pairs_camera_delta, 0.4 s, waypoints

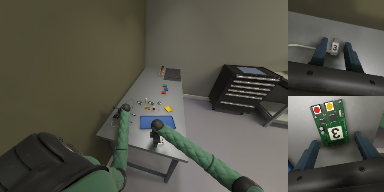R 93 373 793, 0 80 59, 0 59 -80, 72. L -305 208 1010, -66 46 60, 30 -57 77, 33. Camera 785, 0 -80 -59

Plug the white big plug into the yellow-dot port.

R: position x=+0 y=+1 z=+0 rotation rx=-0.1 ry=+0.0 rz=+0.0 grip=-36 | L: position x=+1 y=+1 z=+0 rotation rx=+0.4 ry=+0.1 rz=+0.4 grip=-28
